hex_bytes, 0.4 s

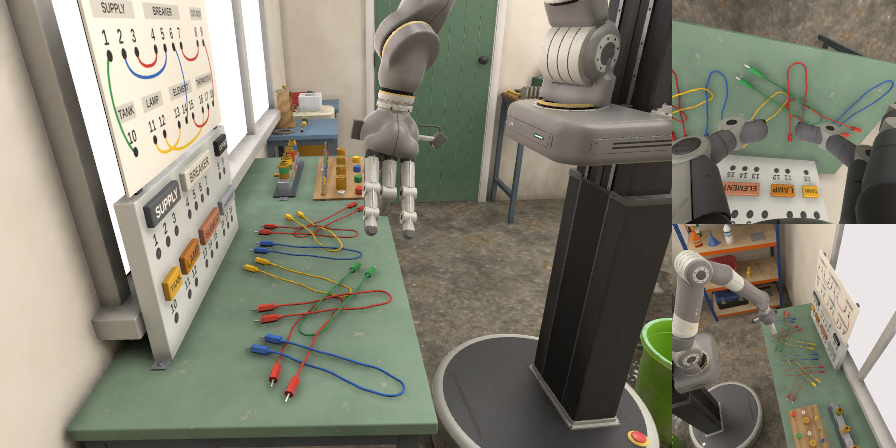R 57 307 738, -19 98 -6, 12 -4 -99, 29, tips 0 -30 157, 30 121 161, 0 22 160, -30 121 161. Camera 479, -2 41 91, 100 4 0

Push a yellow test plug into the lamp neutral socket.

970870B3D7DF65E7C0D9D8008268018008017FE8007FF8048008017FE
